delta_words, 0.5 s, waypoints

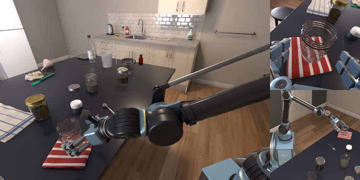R -219 422 372, -79 54 29, 35 0 94, 120. Camera 514, 0 50 86, 100 0 0

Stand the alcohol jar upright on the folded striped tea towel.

R right 54 up 54 near 20 tipaway 0
